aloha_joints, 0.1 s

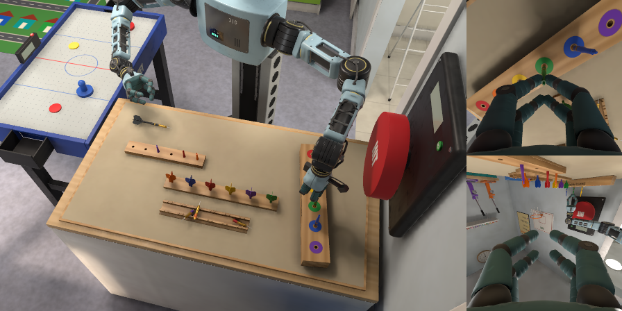R joints 42 74 -72 112 14 39 -42, 452 -125 160, 34 94 8, -94 34 0, 15, tips 19 -16 131, 19 16 131, -19 16 131, -19 -16 131. L joints 118 79 -121 74 97 -88 169, 441 561 123, -1 -1 -100, 100 -8 -1, 0, tips 19 7 131, 19 -9 131, -19 -5 130, -19 5 130. Torso joints 644. Base. Camera 1066 700 1142, -48 -34 -81, -58 82 0
[2.053, 1.382, -2.115, 1.289, 1.687, -1.539, 2.941, 0.00, 0.019, 0.007, 0.131, 0.019, -0.009, 0.131, -0.019, -0.005, 0.130, -0.019, 0.005, 0.130, 0.734, 1.285, -1.252, 1.948, 0.253, 0.679, -0.736, 0.14, 0.019, -0.016, 0.131, 0.019, 0.016, 0.131, -0.019, 0.016, 0.131, -0.019, -0.016, 0.131, 0.644, 0.000, 0.000, 0.000]

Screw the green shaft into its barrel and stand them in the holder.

[2.049, 1.385, -2.116, 1.290, 1.687, -1.536, 2.892, 0.00, 0.019, -0.006, 0.125, 0.019, 0.016, 0.117, -0.019, 0.015, 0.118, -0.019, -0.013, 0.118, 0.735, 1.284, -1.252, 1.948, 0.252, 0.678, -0.734, 0.14, 0.019, -0.016, 0.131, 0.019, 0.016, 0.131, -0.019, 0.017, 0.131, -0.019, -0.016, 0.130, 0.644, 0.000, 0.000, -0.001]
